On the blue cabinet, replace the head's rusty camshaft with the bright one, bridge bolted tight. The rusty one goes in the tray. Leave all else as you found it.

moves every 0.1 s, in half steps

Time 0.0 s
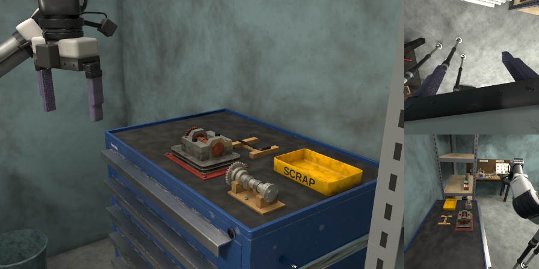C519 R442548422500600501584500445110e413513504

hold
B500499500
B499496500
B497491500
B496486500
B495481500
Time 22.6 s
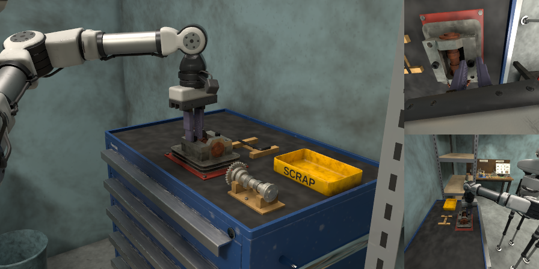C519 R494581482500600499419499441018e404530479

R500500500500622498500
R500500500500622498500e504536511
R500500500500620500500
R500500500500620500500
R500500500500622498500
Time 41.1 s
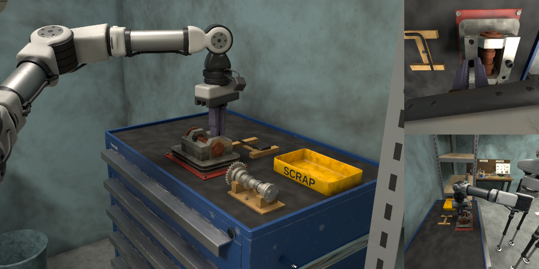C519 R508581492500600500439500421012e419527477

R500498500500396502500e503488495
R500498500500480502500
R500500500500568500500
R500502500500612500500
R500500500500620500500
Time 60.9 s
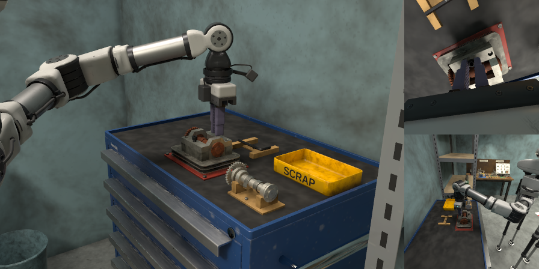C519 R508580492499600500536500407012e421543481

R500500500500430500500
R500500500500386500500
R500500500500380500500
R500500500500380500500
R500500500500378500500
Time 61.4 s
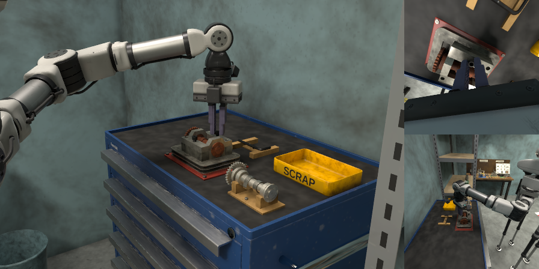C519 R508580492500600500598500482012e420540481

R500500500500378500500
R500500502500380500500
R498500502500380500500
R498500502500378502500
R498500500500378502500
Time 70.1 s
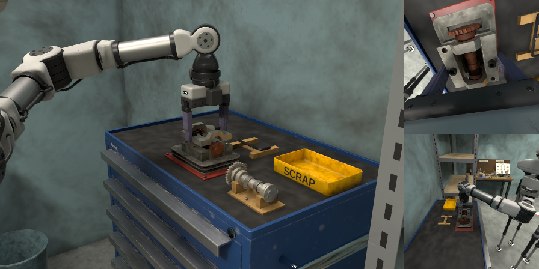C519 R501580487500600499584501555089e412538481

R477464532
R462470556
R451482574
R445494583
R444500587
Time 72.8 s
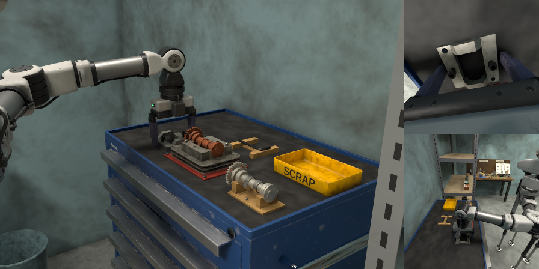C519 R479596521500600499584501554104e398548482

R500440498498498500460
R503424496495500497460
R514416482491500494500
R523424464487500491460
R540454441487500491460e511470494
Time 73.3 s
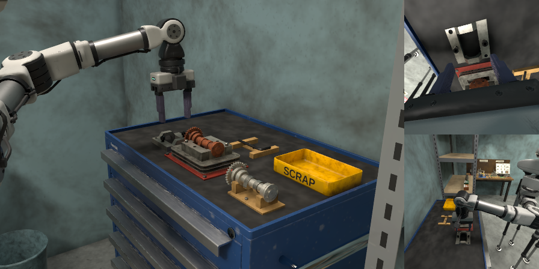C519 R481577517504600493584501555064e401540481

R552484423487500491460e509478496
R558498414487500491460
R558500414487500491463
R552506423489500494500
R544514433491498494500
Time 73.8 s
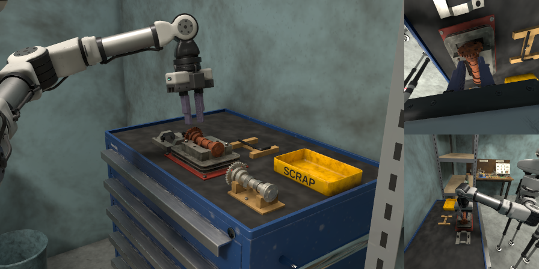C519 R494575498510598483584500555024e404539481

R527522458493498495500
R512526482496500497500
R503518496
hold
R500500500
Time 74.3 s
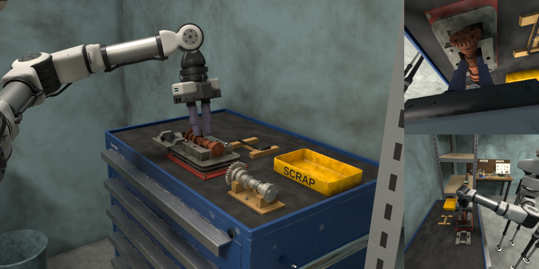C519 R499580490513597480583500555022e405542482

hold
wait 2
R500512500
R500522500
R500522500
R500516500
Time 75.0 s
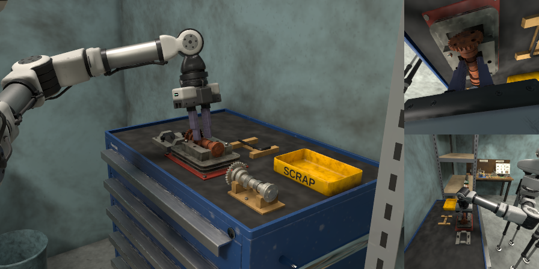C519 R499584490513597480583500555022e405543482

R500514500
R500516500
R500518500
R500520500
R500520500500500500490
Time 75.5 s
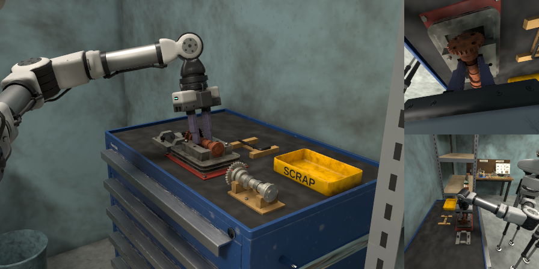C519 R499585490514597480583500555025e404545482

R500518500500500502490
R500518500500500502490
hold
hold
hold
hold
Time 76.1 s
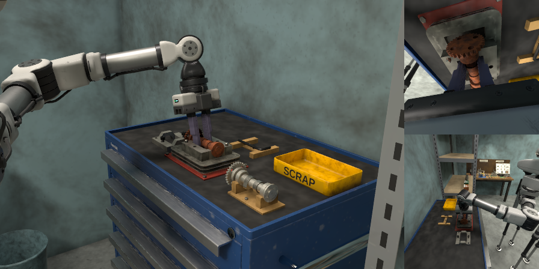C519 R499587490514597480583500555023e404545482

hold
R500494500
R500476500
R502450500
R507434497
R536442485
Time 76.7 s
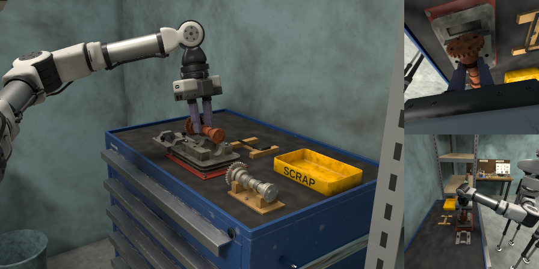C519 R501577490513597480583500555023e406541482

R571460473502500500500
R593480463504500503500
R600494461
R600502461504500501500
R600502461504500501500
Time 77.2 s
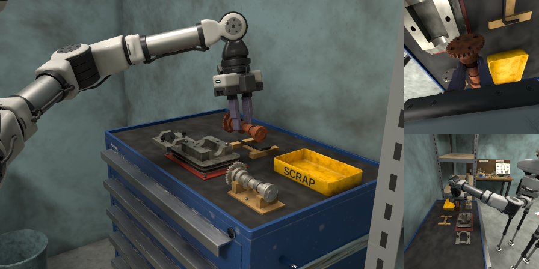C519 R526574480511598482583500555023e429537478

R600500459504500501500
R600500461504500501500
R601502461504500501500
R599504462504500501500
R591512465504500501500
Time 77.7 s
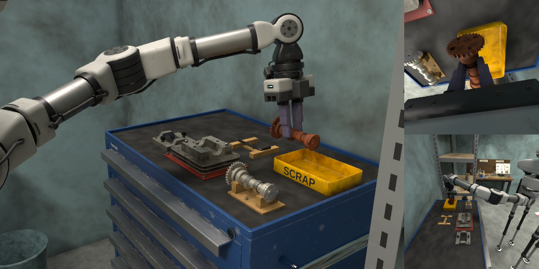C519 R553575469509598485584500555023e457536465

R577522470504500501500
R549530481
R520530494502500500500
R504518503
hold
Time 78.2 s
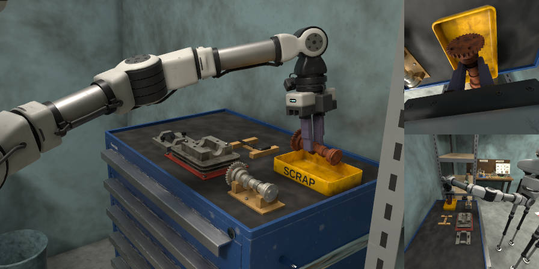C519 R561581465509599486584500555023e469540457

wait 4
R498498500
hold
hold
hold
R500514502
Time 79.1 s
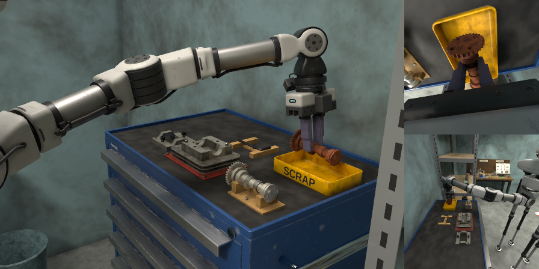C519 R561581465509599487584500555023e469540457

R502532502
R502544502
R500540500
R498530500
R500518500
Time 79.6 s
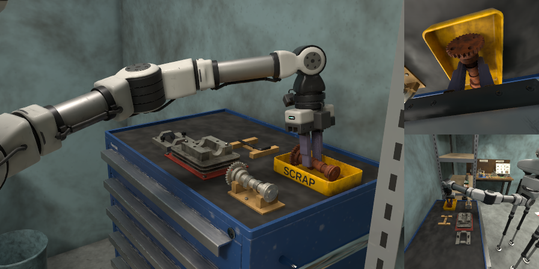C519 R561591466509599487584500555023e468544459

R500508498
hold
hold
hold
R500502500500500500517
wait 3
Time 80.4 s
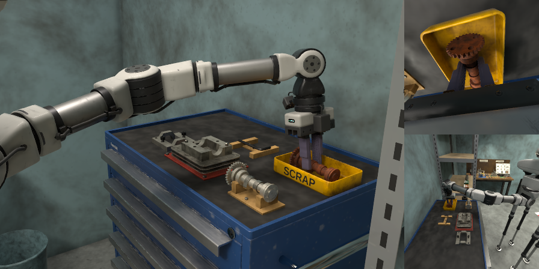C519 R562592466509599487584500555031e468545460

hold
hold
hold
hold
R500484500
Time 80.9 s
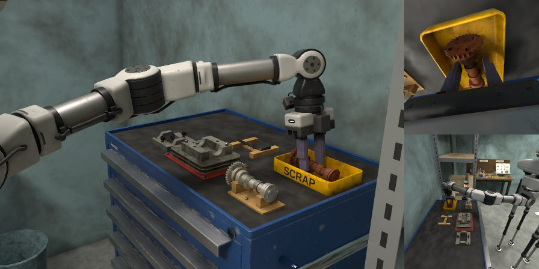C519 R562592466509599487584500555040e468545460

R498466500500500500508
R493444496504500501500
R482434488505500503500
R455452471505500505500
R427482455505500505500
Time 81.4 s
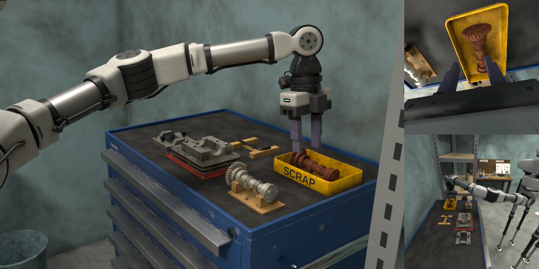C519 R555580461507599490584500555048e464538461

R414498448507500505500
R413500444507500505500
R414500442505502505500
R413502444505502505500
R418502449505500505500
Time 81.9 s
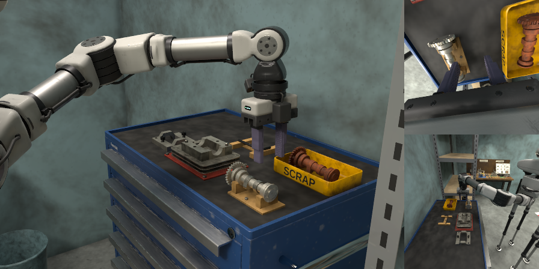C519 R531580447503600498584499554048e444532471

R429502455505500505500e457476510
R453510468e473486505
R475518483499500504500
R489514494
hold
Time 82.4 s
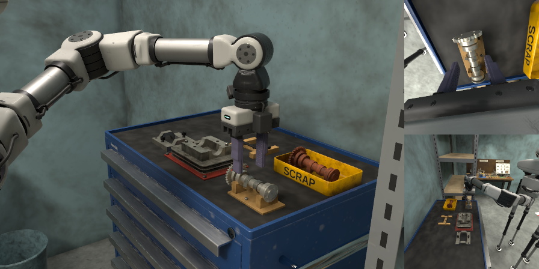C519 R522582441500600499584500555048e438529473

R500500500
hold
hold
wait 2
R502500498
hold
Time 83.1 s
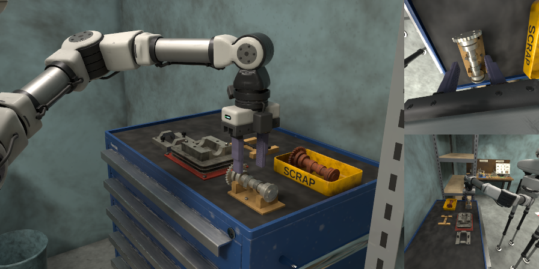C519 R523582441500600499584501554048e438529473

hold
hold
R500512500
R502524500502498500500
R502532498
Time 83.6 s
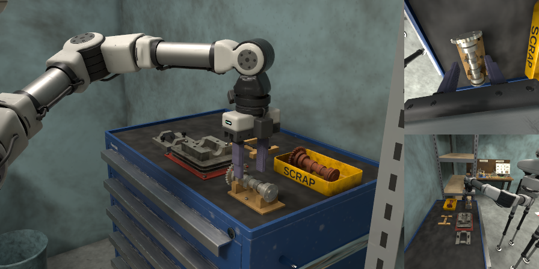C519 R523586441500600500583500555048e438530473

R502534498
R500530500
R500524500
R500512500
R500504500
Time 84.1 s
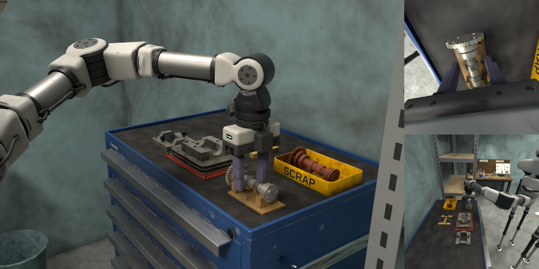C519 R523592441500600500583500555048e439533474

hold
R500500500500500500460
R500500500500500500460
R500500500500500500460
hold
R500500500500500500460
hold
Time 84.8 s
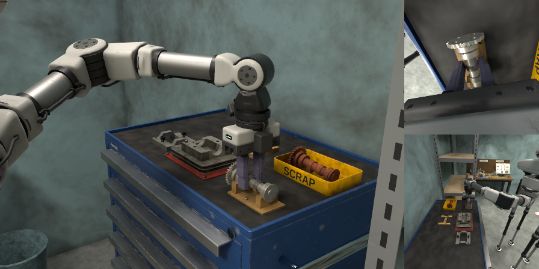C519 R523592441500600500583500555026e439533474

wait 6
R502498500500500500510
R502498500500500500509
hold
hold
hold
R500500500
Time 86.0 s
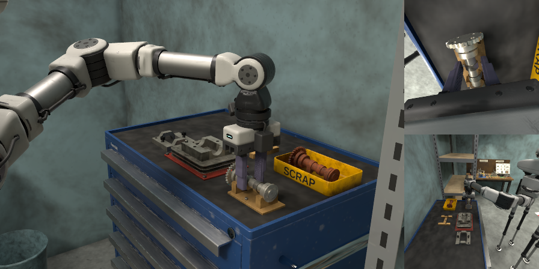C519 R523592441500600500583500555035e439533474

R500502500497500504500
R498502500492500511500
R498502500488500518500
R498502500485500526500
R498500498482500527500
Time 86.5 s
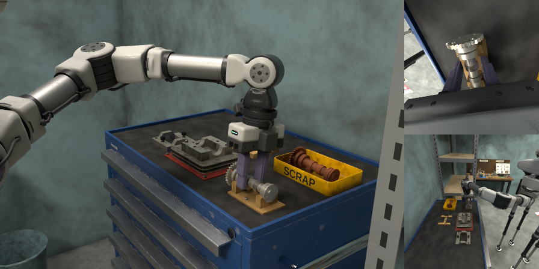C519 R523592441487599492582515555035e444536473

R498500498482500527500
R498500500482500527500
R498500500482500527500e538516483
R500498498483500523500e537498479
R500498500488500520500e531488478
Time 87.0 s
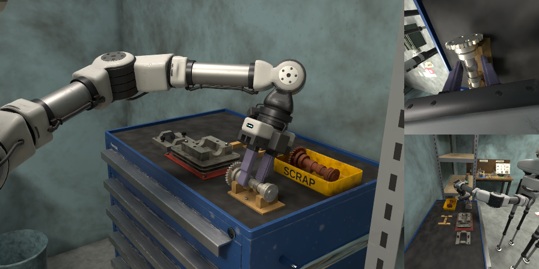C519 R523592441464590476575544550035e454539468

R498498500491500513500e517488485
R498500500497500505500
hold
hold
R502500500500500500465
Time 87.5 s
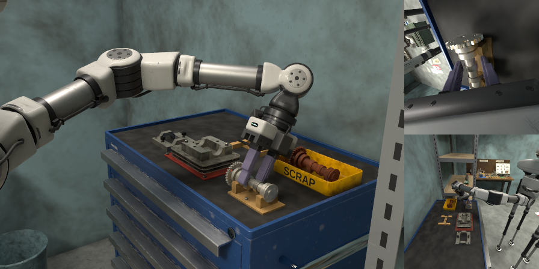C519 R522591440458587472572550548035e457538466

hold
R500500500
hold
hold
hold
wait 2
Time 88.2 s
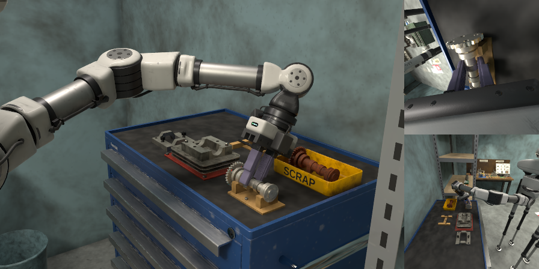C519 R522591440458587472572550548023e457538466

R500486500
R500468500
R500440500
R496422507500500498500
R485430534506500491500
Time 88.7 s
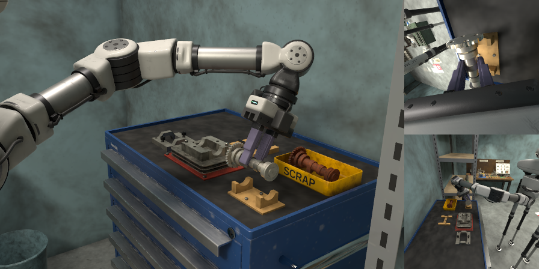C519 R522578442460588473573548548023e456533465

R471450564511500484500
R459474586514500480500
R455492593514500478500
R454500597515500476500e407478528
R454500597517500475500
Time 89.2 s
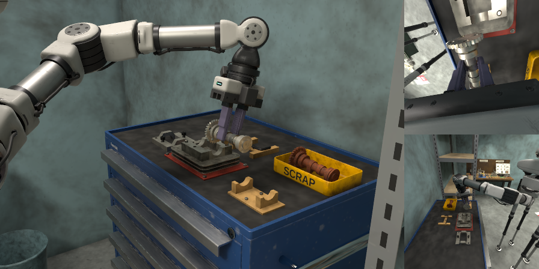C519 R511575466479597486581526553023e436525472

R454500599517500475500
R454500597517502477500
R458506588514500478500
R463510574514500482500
R477520546509500487500
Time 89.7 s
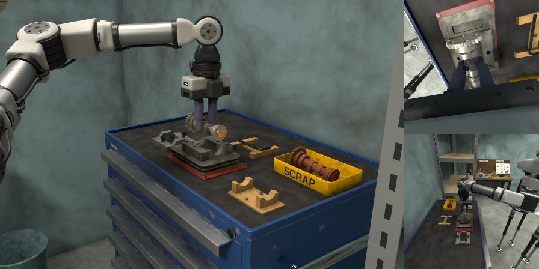C519 R500577489498600499584502555023e413525477

R492524521
R499518504
hold
hold
hold
hold
